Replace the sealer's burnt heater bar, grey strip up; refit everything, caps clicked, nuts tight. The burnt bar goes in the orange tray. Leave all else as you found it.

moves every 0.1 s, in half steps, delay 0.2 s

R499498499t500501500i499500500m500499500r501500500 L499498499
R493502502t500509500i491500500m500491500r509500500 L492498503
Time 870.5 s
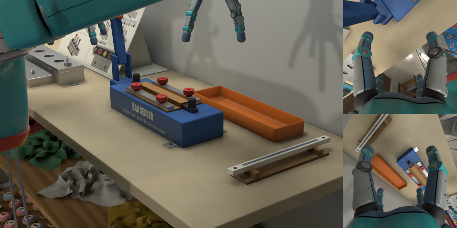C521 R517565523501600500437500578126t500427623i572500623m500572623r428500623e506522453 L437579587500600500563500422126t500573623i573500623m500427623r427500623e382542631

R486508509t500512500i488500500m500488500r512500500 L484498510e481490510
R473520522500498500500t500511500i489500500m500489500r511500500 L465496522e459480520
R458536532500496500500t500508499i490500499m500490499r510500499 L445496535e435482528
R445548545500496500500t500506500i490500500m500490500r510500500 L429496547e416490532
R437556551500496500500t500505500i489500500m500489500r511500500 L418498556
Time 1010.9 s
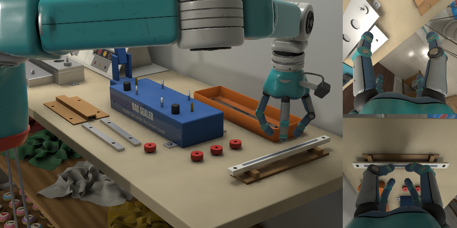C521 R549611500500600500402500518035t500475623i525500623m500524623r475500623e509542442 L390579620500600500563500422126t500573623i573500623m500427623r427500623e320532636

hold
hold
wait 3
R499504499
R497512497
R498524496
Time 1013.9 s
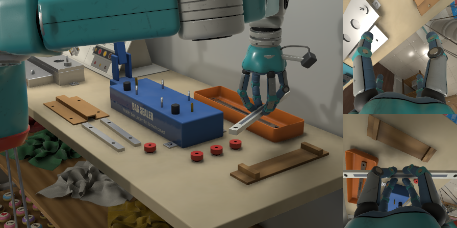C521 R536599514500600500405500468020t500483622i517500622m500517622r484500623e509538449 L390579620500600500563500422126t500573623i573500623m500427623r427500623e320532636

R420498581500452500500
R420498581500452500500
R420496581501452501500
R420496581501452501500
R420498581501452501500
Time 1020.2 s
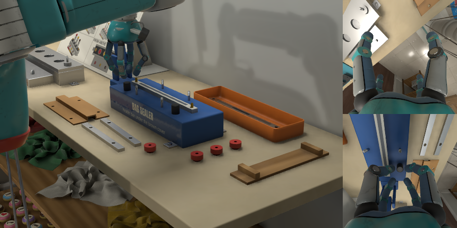C521 R468601578500600500402500519031t500477623i523500623m500522623r478500623e489539509 L390579620500600500563500422126t500573623i573500623m500427623r427500623e320532636

R499528499
R499524499
R500516500t500503500i496500500m500497500r505500499
R500506500t500504500m500496500
R499502499i496500500m500496500r505500500
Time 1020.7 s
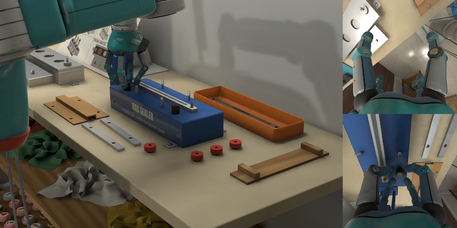C521 R468607578500600500402500519030t500478623i522500623m500521623r479500623e489542509 L390579620500600500563500422126t500573623i573500623m500427623r427500623e320532636

Rt500504500i495500500m500495500r504500500
Rt500504500i495500500m500495500r504500500
Rt500504500r505500500
Rt500504500i495500500m500495500r505500500
Rt500504500i495500500m500495500r505500500
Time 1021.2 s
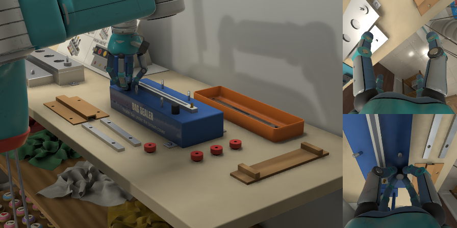C521 R468608578500600500402500519017t500484623i516500623m500515623r485500623e489543510 L390579620500600500563500422126t500573623i573500623m500427623r427500623e320532636

Rt500502500i499500500m500499500r500500499
Rt500503499i494500497m500494497r506500497
Rt500507496i489500493m500489493r512500493
Rt500508495i487500492m500487492r514500492
Rt500506497i490500495m500490495r511500495
R499496499t500506497
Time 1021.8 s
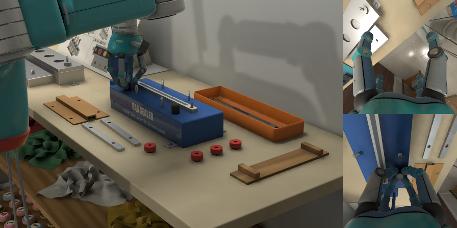C521 R468608578500600500402500519013t500486623i513500623m500513623r487500623e489543509 L390579620500600500563500422126t500573623i573500623m500427623r427500623e320532636

R499488499m500491496
R500476500
R503464505
R507458514
R516470530
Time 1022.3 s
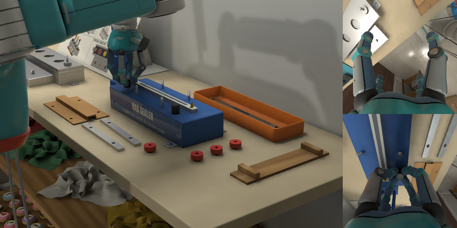C521 R468603578500600500402500519013t500486623i514500623m500513623r487500623e488540510 L390579620500600500563500422126t500573623i573500623m500427623r427500623e320532636

R524486542m500490495
R519502536t500507496i489500494r511500494
R511508521500500500500m500489494r512500494
R505506507
Rm500488494
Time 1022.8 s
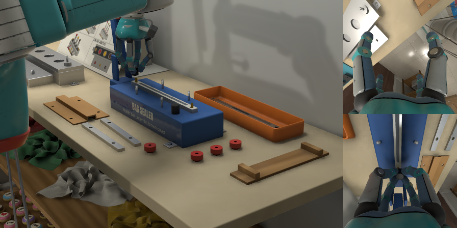C521 R473601586500600500402500519013t500487622i513500622m500513623r487500623e483541515 L390579620500600500563500422126t500573623i573500623m500427623r427500623e320532636

R499498499
hold
R499498499
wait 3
R499498499
R500502500
R500506500
R499508499
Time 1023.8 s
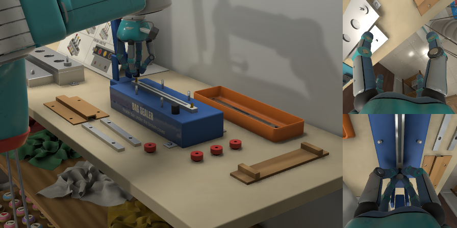C521 R473602587500600500402500519013t500487622i513500622m500513623r487500623e483541515 L390579620500600500563500422126t500573623i573500623m500427623r427500623e320532636

R499508499
R499510499
R499510499t500508496r513500493
R499506499i488500494
R499498499i487500494m500487494r514500493
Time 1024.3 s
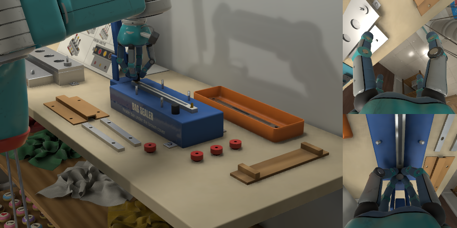C521 R473605587500600500402500519013t500487622i514500622m500513623r488500623e482543515 L390579620500600500563500422126t500573623i573500623m500427623r427500623e320532636

Rt500509495i487500493m500487493r514500492
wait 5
Rt500518489i474500483m500474482r527500482
Rt500527479i462500466m500462465r538500465
R499502499t500530474i459500459m500460458r541500457
R499506499m500460458
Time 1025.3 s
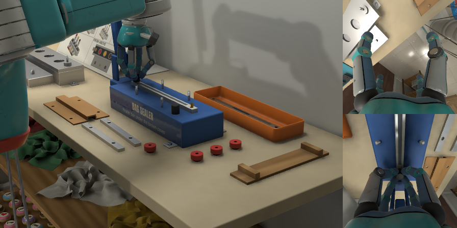C521 R473605587500600500402500519010t500488622i512500622m500512622r488500622e482543515 L390579620500600500563500422126t500573623i573500623m500427623r427500623e320532636

R499508499
R499514499t500529476
R499518499
R499522499
R499524499
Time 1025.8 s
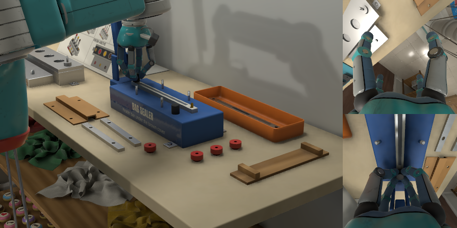C521 R473605587500600501402500519010t500488621i512500622m500512622r489500622e482543516 L390579620500600500563500422126t500573623i573500623m500427623r427500623e320532636

R499528499
R499534499
R499538499
R501500501500500500500
R500500500499500501500
hold
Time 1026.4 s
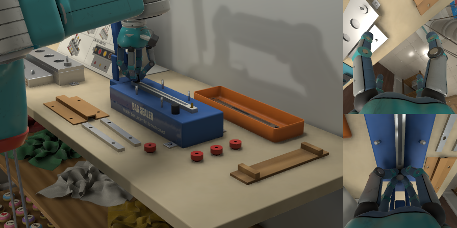C521 R473605587500600501402500519010t500488621i512500622m500511622r489500622e483543515 L390579619500600500563500422126t500573623i573500623m500427623r427500623e320532636

R500502500
hold
hold
R500498500
hold
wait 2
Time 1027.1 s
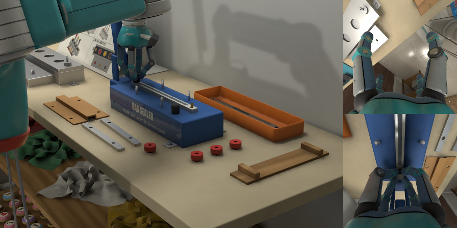C521 R473605587500600501402500519010t500488621i512500622m500511622r489500622e483543515 L390579620500600500563500422126t500573623i573500623m500427623r427500623e320532636

R499498499
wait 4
R499500499500498500500t500518489i473500481m500473481r527500481
R499502499t500502499i497500499m500497499r503500499
R499502499500498500500t500499500i501500500m500501500r499500500
R499500499t500498500i502500500m500502500r498500500
Rt500497499i503500499m500503499r497500499
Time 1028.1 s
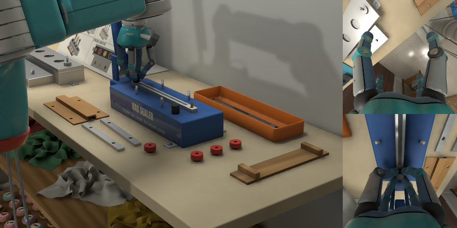C521 R473605587500600501402500518015t500486622i515500622m500514622r486500623e483543515 L390579620500600500563500422126t500573623i573500623m500427623r427500623e320532636

R499494499t500494500i506500500m500506500r493500500
R499484499t500492500i507500500m500508500r492500500
R500472500t500495501i506500501m500507501r493500501
R501470496t500498501m500504501r496500501
R504474490
R511484472t500500501
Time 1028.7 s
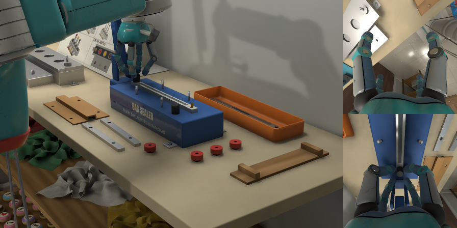C521 R473601586500600501402500518030t500478622i522500622m500522623r478500623e483541515 L390579620500600500563500422126t500573623i573500623m500427623r427500623e320532636

R522492450
R535496427499500499500
R543496410
R546498399 L499498499
R547498398
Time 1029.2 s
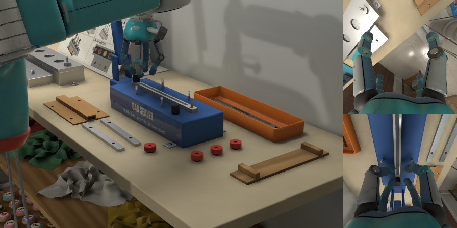C521 R480599572500600500402500517030t500478623i522500623m500522623r478500623e495538501 L390579620500600500563500422126t500573623i573500623m500427623r427500623e320532636

R547498398
R547498398
R544498405
R539498414
R527498439
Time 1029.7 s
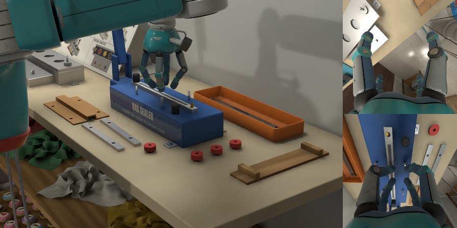C521 R494600542500600500402500518030t500478623i522500623m500522623r478500623e507536475 L390579620500600500563500422126t500573623i573500623m500427623r427500623e320532636

R516498464
R507498483
hold
hold
hold
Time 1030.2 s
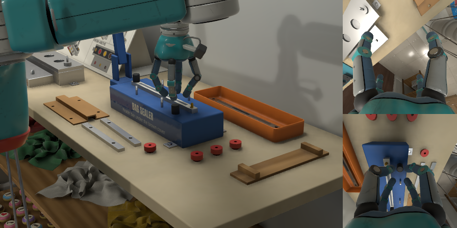C521 R497600535500600500402500517030t500478623i522500623m500522623r478500623e509536465 L390579620500600500563500422126t500573623i573500623m500427623r427500623e320532636

R499496499500502500500
R499496499
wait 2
R499506501
R499514501
R499524499
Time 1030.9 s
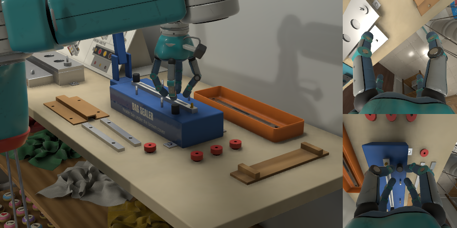C521 R497600535500600500402500518030t500478623i522500623m500522623r478500623e509536465 L390579620500600500563500422126t500573623i573500623m500427623r427500623e320532636

R499530499
R497526500
R497516500t500504500i497500500m500496500r504500500
R499508499t500505500i496500500m500495500r505500500
Rt500505500r505500500
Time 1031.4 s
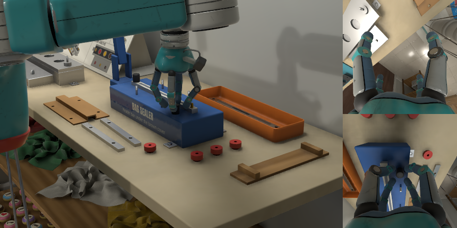C521 R497607536500600500402500518027t500480623i521500623m500521623r479500623e509539466 L390579620500600500563500422126t500573623i573500623m500427623r427500623e320532636

Rt500505500i496500500m500495500r505500500
Rt500505500i496500500m500495500r505500500
Rt500505500i496500500m500495500r505500500
Rt500505500i496500500m500495500r505500500
Rt500500499i496500501m500499500r506500500
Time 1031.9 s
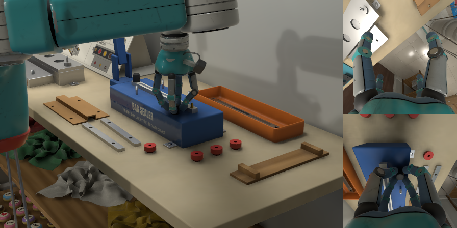C521 R497608535500600500402500518015t500487624i516500623m500515624r485500624e509540466 L390579620500600500563500422126t500573623i573500623m500427623r427500623e320532636

Rt500500499i496500500r501500499
Rt500504499i498500499m500495498r504500498
Rt500508497i493500496m500489495r510500495
Rt500511495i488500493m500484492r515500492
Rt500509496i490500495m500487494r513500494
Ri490500495r512500494
R500488500
R500478500
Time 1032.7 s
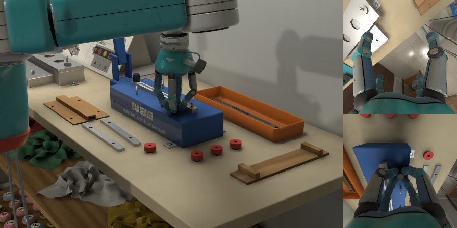C521 R497608535500600500402500518012t500488623i514500623m500514624r487500623e509540466 L390579620500600500563500422126t500573623i573500623m500427623r427500623e320532636

R504464501
R511460502
R532468507
R546484511
R536500511
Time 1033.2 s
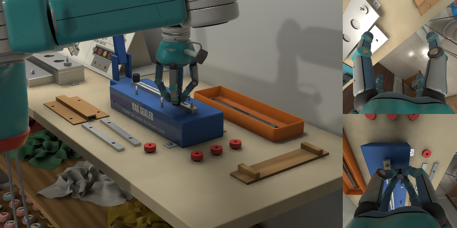C521 R499601536500600500402500518012t500488624i514500623m500514624r487500624e509536466 L390579620500600500563500422126t500573623i573500623m500427623r427500623e320532636

R519510506
R507508501
R501500499
hold
hold
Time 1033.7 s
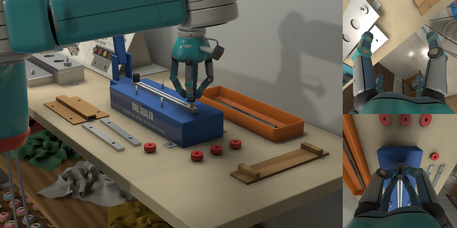C521 R506602538500600500402500518012t500488624i514500623m500514624r487500624e509538467 L390579620500600500563500422126t500573623i573500623m500427623r427500623e320532636

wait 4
R501500499
R501502499
R500506497
R499508499
R499510499
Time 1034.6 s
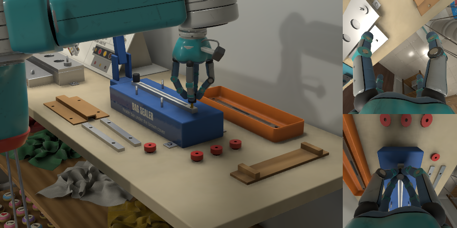C521 R507602538500600500402500518012t500488624i514500623m500514624r487500624e509538467 L390579620500600500563500422126t500573623i573500623m500427623r427500623e320532636

R499508499
R499508499
R499506499
hold
R499498499t500509495i489500494m500486493r513500493
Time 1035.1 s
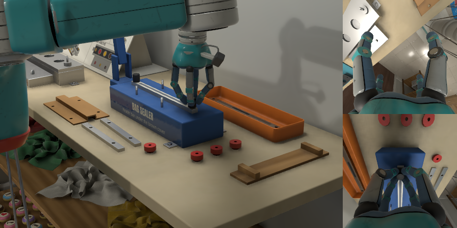C521 R506605538500600500402500518012t500488624i514500623m500514624r487500623e509539467 L390579620500600500563500422126t500573623i573500623m500427623r427500623e320532636

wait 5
Rt500515492i481500489m500478487r520500488
Rt500522485i471500478m500468476r531500477
R500502500t500526481i467500473m500464471r534500472
R500504500r534500472
R499508499t500526481i466500472m500463469r535500470
R499512499t500529477i464500466m500460463r538500464
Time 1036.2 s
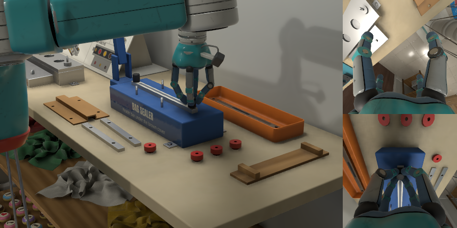C521 R506605538500600500402500518011t500489623i512500622m500513623r488500623e509540467 L390579620500600500563500422126t500573623i573500623m500427623r427500623e320532636

R499518499t500531474i461500461m500458458r540500459
R499522499t500532472i460500459m500457456r541500457
R499526499m500457456r541500456
R499530499t500532472
R499532499
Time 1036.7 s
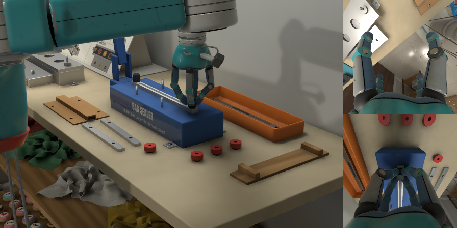C521 R506606538501600500402501518010t500489622i512500621m500513623r489500622e509540467 L390579620500600500563500422126t500573623i573500623m500427623r427500623e320532636

R499536499
R499540499
R499542499
R501500501499500501500
hold
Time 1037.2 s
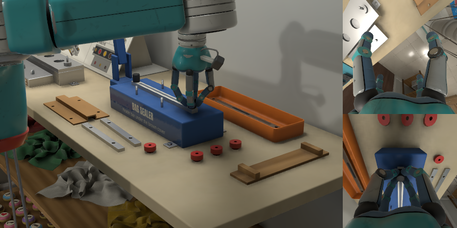C521 R506606538501600501402501518010t500490622i512500621m500513622r489500622e509541467 L390579619500600500563500422126t500573623i573500623m500427623r427500623e320532636

R501502501
Rt500531473i460500461m500456454r541500457
hold
hold
R500498500
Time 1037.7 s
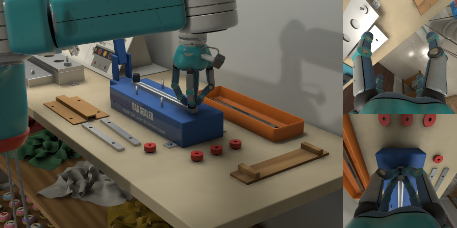C521 R507606538501600500402500518010t500490622i512500621m500514624r489500622e509540467 L390579620500600500563500422126t500573623i573500623m500427623r427500623e320532636

hold
Rt500530474m500456452
hold
R499498499
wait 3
R497502500t500526479i464501469m500458460r537501466
R497506500499498501500t500512493i482500490m500478488r519500489
Rt500499500i500500501m500501500r500500501
R497504500t500498500i501500500m500502500r499500500
R497502500t500498499i502500499m500503499r498500499
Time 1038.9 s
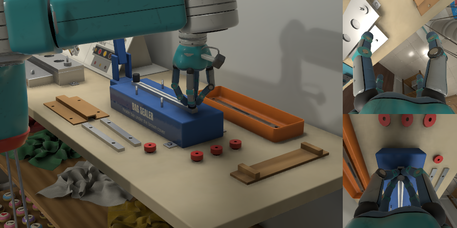C521 R507606538500600500402500518011t500490622i513500622m500515624r488500622e509540467 L390579620500600500563500422126t500573623i573500623m500427623r427500623e320532636

R497498500t500497499i503500499m500504499r497500499
R497484500t500492500i508500500m500508499r492500499
R497470500t500490501i510500501m500506500r491500500 L499498499
R492462503t500493501i506500501m500504500r493500501
R481462510t500494501i504500501m500503500r494500501
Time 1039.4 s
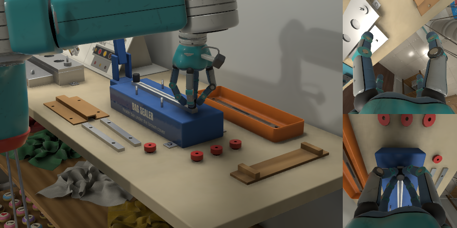C521 R506604538500600500402500518024t500483622i519500622m500521623r483500622e509539467 L390579620500600500563500422126t500573623i573500623m500427623r427500623e320532636

R455472527t500489501i509500501m500510500r489500501
R429484544i509500501
R413492554t500493500
R406494558
R405496560
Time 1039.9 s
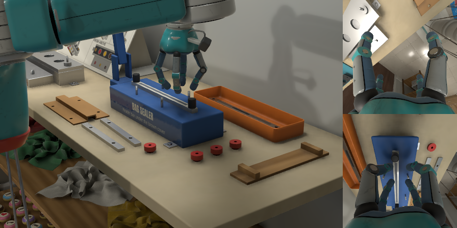C521 R495598545500600500402500517048t500469624i530500623m500530623r470500623e507536476 L390579620500600500563500422126t500573623i573500623m500427623r427500623e320532636

R405498560
R406498558
R404498557500500500500
R404498557
R406498558
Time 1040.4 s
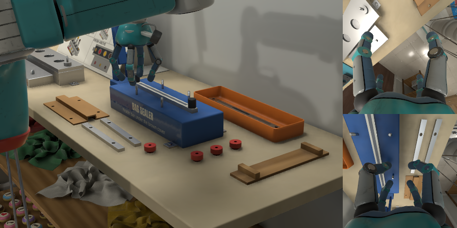C521 R470597561500600500402500518051t500468623i532500623m500532623r468500623e497537498 L390579620500600500563500422126t500573623i573500623m500427623r427500623e320532636

R406498558
R407504557500502500500
R410522554
R419542549
R441562536
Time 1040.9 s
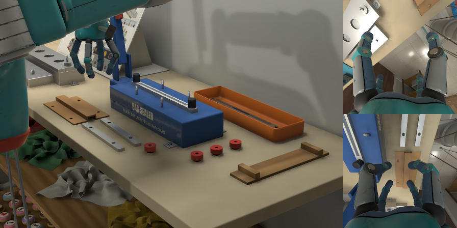C521 R443600579500600499402500518051t500468623i532500623m500533623r468500623e479538518 L390579620500600500563500422126t500573623i573500623m500427623r427500623e320532636

R463570521501500501500
R482560508
R493538502
R497516500
hold
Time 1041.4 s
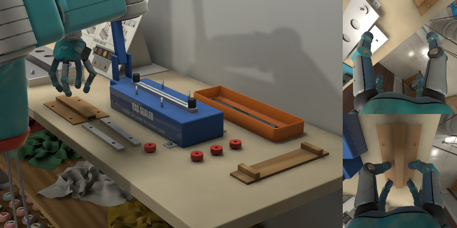C521 R434614584500600499402500518051t500468623i532500623m500533623r468500623e470548524 L390579620500600500563500422126t500573623i573500623m500427623r427500623e320532636

hold
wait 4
R501504499
R501512499
R501524499
R501530499
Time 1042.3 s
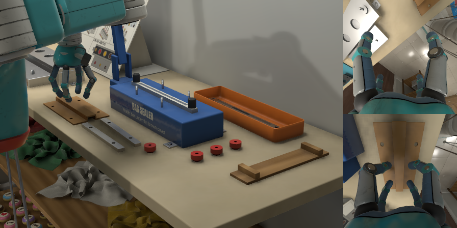C521 R434617584500600500402500518051t500468623i532500623m500533623r468500623e470549524 L390579620500600500563500422126t500573623i573500623m500427623r427500623e320532636

R501524499
R499514499t500504500i496500500m500495500r504500500
R499508499t500505500i495500500r505500500
Rt500505500i495500500m500495500r505500500
Rt500505500i495500500m500494500r505500500
